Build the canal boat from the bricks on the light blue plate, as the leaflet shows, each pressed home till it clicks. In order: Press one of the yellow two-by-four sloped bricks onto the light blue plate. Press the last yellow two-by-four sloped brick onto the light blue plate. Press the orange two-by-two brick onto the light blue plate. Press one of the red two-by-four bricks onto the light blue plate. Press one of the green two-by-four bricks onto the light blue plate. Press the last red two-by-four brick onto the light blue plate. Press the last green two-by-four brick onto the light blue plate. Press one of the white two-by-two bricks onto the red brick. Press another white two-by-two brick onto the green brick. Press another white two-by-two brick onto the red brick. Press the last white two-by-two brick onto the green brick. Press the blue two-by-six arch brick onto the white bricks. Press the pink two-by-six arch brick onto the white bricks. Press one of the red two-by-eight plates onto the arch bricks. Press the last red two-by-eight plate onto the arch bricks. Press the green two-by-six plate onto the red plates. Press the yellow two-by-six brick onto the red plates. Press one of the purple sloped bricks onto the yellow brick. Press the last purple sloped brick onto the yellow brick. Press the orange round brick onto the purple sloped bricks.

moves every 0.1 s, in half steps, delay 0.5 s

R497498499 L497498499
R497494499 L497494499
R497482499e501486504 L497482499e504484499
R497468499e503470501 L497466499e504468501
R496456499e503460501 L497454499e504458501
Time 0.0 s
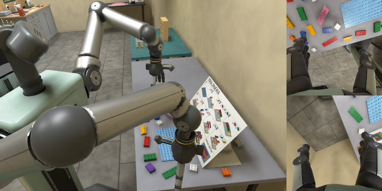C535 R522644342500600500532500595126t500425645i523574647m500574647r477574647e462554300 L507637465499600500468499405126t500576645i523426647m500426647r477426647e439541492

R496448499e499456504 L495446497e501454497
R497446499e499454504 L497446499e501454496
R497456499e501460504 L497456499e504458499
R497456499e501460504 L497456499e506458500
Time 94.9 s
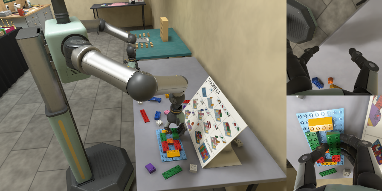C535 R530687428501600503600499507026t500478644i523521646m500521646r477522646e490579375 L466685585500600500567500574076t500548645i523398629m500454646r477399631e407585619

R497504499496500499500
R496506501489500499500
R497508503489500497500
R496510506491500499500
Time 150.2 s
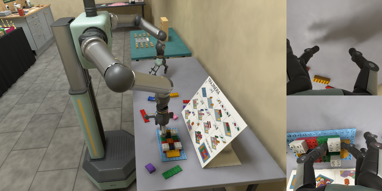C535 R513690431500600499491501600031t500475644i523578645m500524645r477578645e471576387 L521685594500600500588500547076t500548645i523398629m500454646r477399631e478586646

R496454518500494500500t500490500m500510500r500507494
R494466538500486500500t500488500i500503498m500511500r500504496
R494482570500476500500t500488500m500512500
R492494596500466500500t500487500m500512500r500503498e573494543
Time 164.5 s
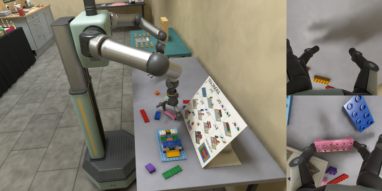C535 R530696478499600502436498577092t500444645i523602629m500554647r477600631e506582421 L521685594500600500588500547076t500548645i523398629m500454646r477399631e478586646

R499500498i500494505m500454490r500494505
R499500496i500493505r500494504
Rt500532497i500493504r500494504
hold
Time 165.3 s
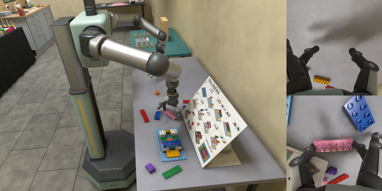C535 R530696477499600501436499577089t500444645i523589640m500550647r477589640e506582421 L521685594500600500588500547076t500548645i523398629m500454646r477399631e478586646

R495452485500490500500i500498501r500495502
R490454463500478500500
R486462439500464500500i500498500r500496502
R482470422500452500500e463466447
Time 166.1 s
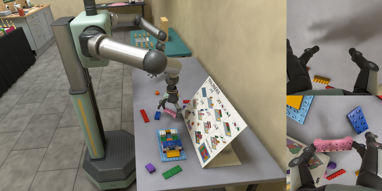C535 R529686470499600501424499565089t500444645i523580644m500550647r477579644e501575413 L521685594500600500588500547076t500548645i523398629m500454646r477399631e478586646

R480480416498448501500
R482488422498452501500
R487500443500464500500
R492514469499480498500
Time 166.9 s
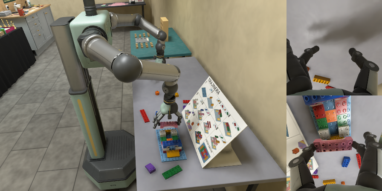C535 R521678433499600500400499495089t500444645i523578645m500550647r477578645e476569389 L521685594500600500588500547076t500548645i523398629m500454646r477399631e478586646

R498498501
hold
hold
hold
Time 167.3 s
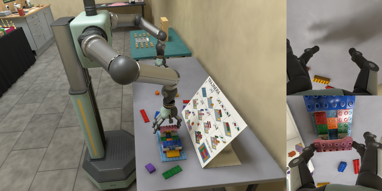C535 R521681431499600499400499491089t500444645i523578645m500550647r477578645e476570389 L521685594500600500588500547076t500548645i523398629m500454646r477399631e478586646

R499498503
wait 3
R496504501
R497510503
R499508503
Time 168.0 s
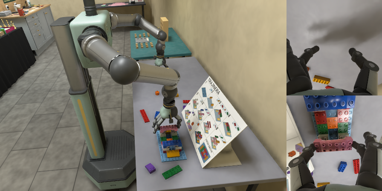C535 R521681431499600499400499491089t500444645i523578645m500550647r477578645e476570389 L521685594500600500588500547076t500548645i523398629m500454646r477399631e478586646

R498504501
hold
hold
hold
R498500501
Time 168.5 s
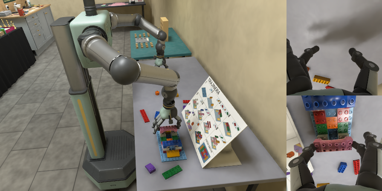C535 R521682432499600499400499491089t500444645i523578645m500550647r477578645e477571390 L521685594500600500588500547076t500548645i523398629m500454646r477399631e478586646

R498504501
R498506501
R498506501
R496512499
R493516498
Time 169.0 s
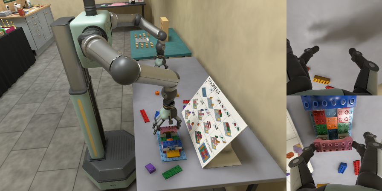C535 R521683432499600499400499491089t500444645i523578645m500550647r477578645e476571389 L521685594500600500588500547076t500548645i523398629m500454646r477399631e478586646

R491520499
R491518499
hold
hold
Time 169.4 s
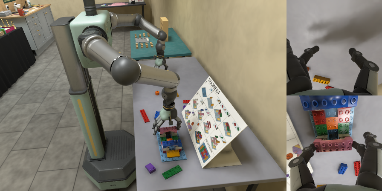C535 R521684432499600499400499491089t500444645i523578645m500550647r477578645e477572390 L521685594500600500588500547076t500548645i523398629m500454646r477399631e478586646

R496510499t500517500m500476498
R497504499t500501500m500500501
R498502501t500499500
R498500501m500500501
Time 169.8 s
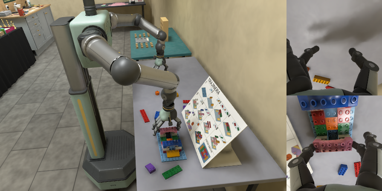C535 R520685432500600499400499491089t500443645i523578645m500549646r477578645e477572390 L521685594500600500588500547076t500548645i523398629m500454646r477399631e478586645

Rt500499501m500499500
R498496501m500499500
R498496501t500496501i500502499m500504500r500502499
Rt500492500i500513493m500511499r500513493
Ri500517490m500511500r500518489
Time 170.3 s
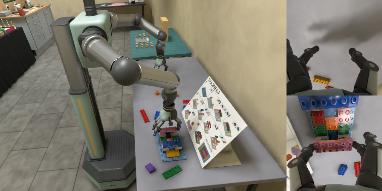C535 R521686432499600499400499491093t500441644i523578645m500552647r477578645e477572390 L521685594500600500588500547076t500548645i523398629m500454646r477399631e478586646

Rt500496500i500517489m500506500r500518488
R498494501t500499500i500512491r500512491
R498476501t500502500i500508493r500508494
R498458501502496499500t500503500i500505495
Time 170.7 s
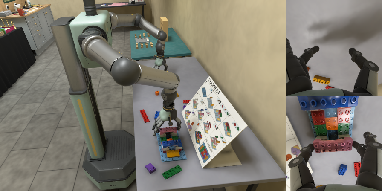C535 R521685432499600499400499491098t500438645i523579645m500554647r477579645e477572390 L521685594500600500588500547076t500548645i523398629m500454646r477399631e478586646

R496454501502484499500t500503500r500502498
R497458499502474499500i500502498r500501499
R498474501500474500500i500501500
R498488501500480500500r500503497
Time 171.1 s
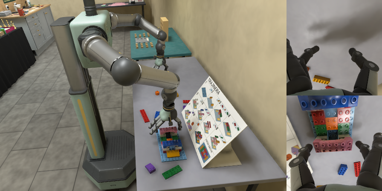C535 R521684432499600499400499491112t500433645i523598633m500563647r477599632e476571389 L521685594500600500588500547076t500548645i523398629m500454646r477399631e478586646

R498496501500488500500i500500501
hold
hold
Ri500501499
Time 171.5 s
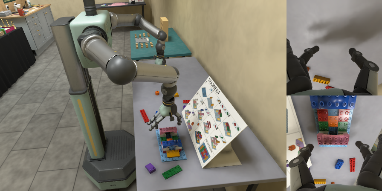C535 R521675431500600500403500478109t500436645i523602629m500562647r477600631e473569387 L521685594500600500588500547076t500548645i523398629m500454646r477399631e478586646

Rt500498500i500502498m500501500
Rt500494500m500505500
Rt500490500m500509500
Rt500494501m500510500
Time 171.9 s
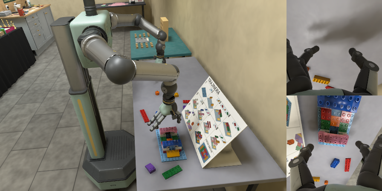C535 R520675431500600500404500470108t500436645i523601631m500562647r477600631e473569387 L521685594500600500588500547076t500548645i523398629m500454646r477399631e478586646

Rt500494500i500503497
hold
hold
hold
R491500511t500501500i500502498m500498500r500502498
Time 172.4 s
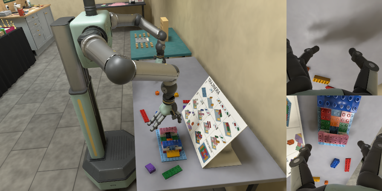C535 R520675431500600500404500470126t500428645i523601631m500572647r477600631e473569387 L521685594500600500588500547076t500548645i523398629m500454646r477399631e478586646

R484504522t500505500m500494500
R481504525t500508500m500492500
R479504526t500510500m500490500r500503497
R473506534t500510499m500490499
R468510544t500508499m500490499
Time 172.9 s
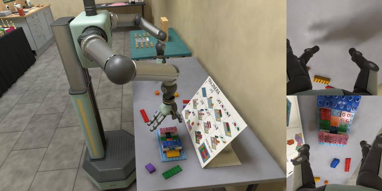C535 R520675432500600500404500471126t500425645i523601631m500574647r477600631e473569387 L521685594500600500588500547076t500548645i523398629m500454646r477399631e478586646

R466510549t500507500m500490500
R464510550t500506500m500490500
R464510550t500506500m500489500
R463510548t500507500m500488496e532504521
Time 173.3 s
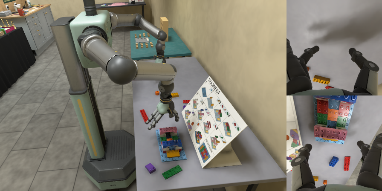C535 R516676437500600500404500471111t500434646i523600632m500563647r477599632e475570388 L521685594500600500588500547076t500548645i523398629m500454646r477399631e478586646

R463510548t500508499m500488491e535502524
R464510550t500509499m500489487
R462512551t500509498m500490488
R462512551t500509494m500496493
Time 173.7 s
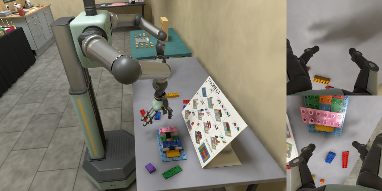C535 R509679448500600500404500471091t500442645i523600632m500551646r477599632e480572392 L521685594500600500588500547076t500548645i523398629m500454646r477399631e478586646

R463510548t500509492m500496497
R465510547t500509488
R467512545t500509489
R469512540502498499500t500508495m500497499
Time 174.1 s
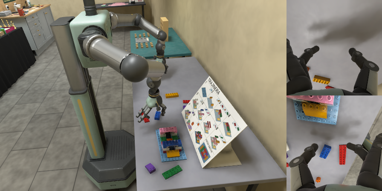C535 R502681459500600500404500471066t500451645i523600632m500534636r477599632e488573398 L521685594500600500588500547076t500548645i523398629m500454646r477399631e478586645

R471512539t500505502i500500499m500488496r500501499
R474512536t500497502i500503498m500501500r500504497e529516543
R481514525t500500498m500503501e523510532
R489516512t500499498m500503501e510512518
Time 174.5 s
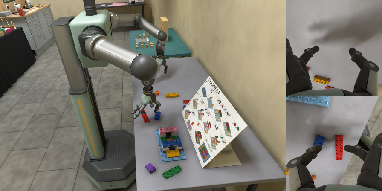C535 R494684469500600500404500471049t500463635i523600632m500530631r477599632e496577406 L521685594500600500588500547076t500548645i523398629m500454646r477399631e478586645

R493516504t500502497i500504497m500502500
R493514504
R497510503i500501499m500502501
R498502501
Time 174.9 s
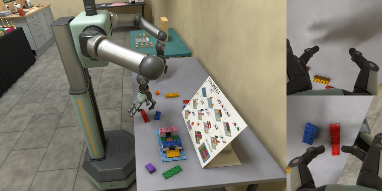C535 R489687478500600500405500470040t500467632i523599633m500525629r477600632e502581414 L521685594500600500588500547076t500548645i523398629m500454646r477399631e478586646

hold
hold
hold
hold
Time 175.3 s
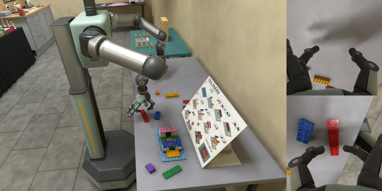C535 R487691479500600500405500470042t500469629i523602629m500528630r477603629e502583416 L521685594500600500588500547076t500548645i523398629m500454646r477399631e478586646

hold
R499500498
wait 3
R497520505500504500500
R497538509498506501500
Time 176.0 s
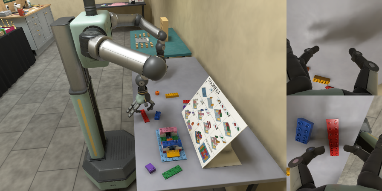C535 R487691479500600501405500470043t500469629i523602629m500529631r477603629e502583416 L521685594500600500588500547076t500548645i523398629m500454646r477399631e478586646

R497540505
R499532503
R498524501
R497518499
R497510499
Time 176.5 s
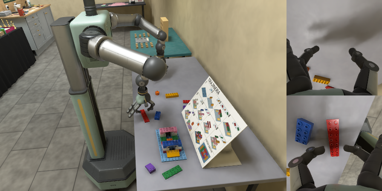C535 R487694480500600500404500472043t500469629i523602629m500529631r477603629e503587418 L521685594500600500588500547076t500548645i523398629m500454646r477399631e478586646

hold
hold
Rt500505500m500496500
Rt500508500m500493500
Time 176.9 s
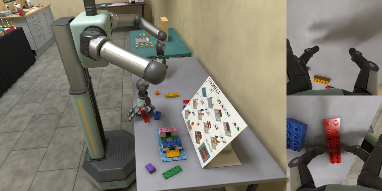C535 R487701480500600499404499472043t500469629i523602629m500529631r477603629e503591419 L521685594500600500588500547076t500548645i523398629m500454646r477399631e478586646

Rt500511500m500490500
Rt500501499m500497498r500499500
Rt500505497i500497503m500490495r500496503
Rt500510494i500494505m500482489r500494505
Rt500514493i500494505m500478488r500494505
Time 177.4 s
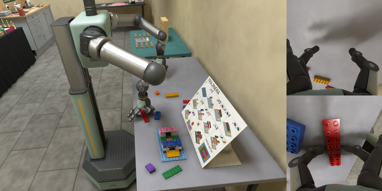C535 R487702480500600500404499472039t500471629i523602629m500527631r477603629e502591419 L521685594500600500588500547076t500548645i523398629m500454646r477399631e478586646

Ri500494505m500481490r500494505
Rt500515493i500494505m500478489r500493505
Rt500516492i500494505m500477488r500493504
Ri500495504m500476487r500493504
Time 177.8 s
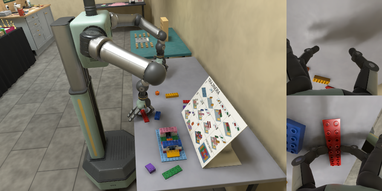C535 R487702480500600500404500472026t500476628i523601631m500520629r477600631e502591419 L521685594500600500588500547076t500548645i523398629m500454646r477399631e478586646

Rr500493504
Ri500498501r500494504
R501488497r500494503
R504464492i500498501m500477487r500493503
